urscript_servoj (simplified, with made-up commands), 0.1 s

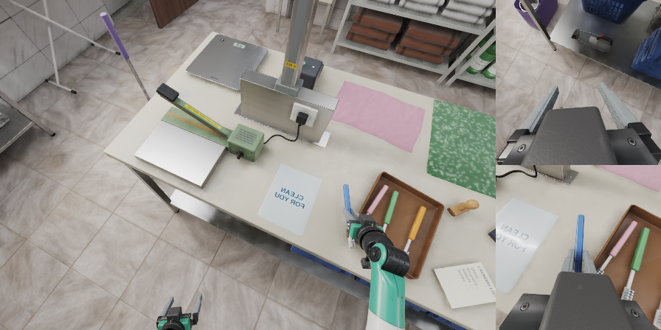R joints 24 8 82 11 -50 -17, 442 -357 957, 65 -13 -75, -20 -98 0, 15. L joints 0 -22 88 0 -38 0, 238 200 835, 48 0 -88, 0 -100 0, 80. Torso joints 470. Base. Camera 264 -6 1688, 46 -4 -88, -9 -100 0
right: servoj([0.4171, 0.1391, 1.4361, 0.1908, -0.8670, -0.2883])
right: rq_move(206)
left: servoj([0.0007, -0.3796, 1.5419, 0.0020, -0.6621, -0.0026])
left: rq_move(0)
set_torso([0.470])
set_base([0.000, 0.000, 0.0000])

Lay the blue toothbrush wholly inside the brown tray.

right: servoj([0.5077, 0.1752, 1.4020, 0.1521, -0.8612, -0.2285])
right: rq_move(255)
left: servoj([-0.0007, -0.3795, 1.5413, 0.0004, -0.6615, 0.0002])
set_base([0.000, 0.000, -0.0003])
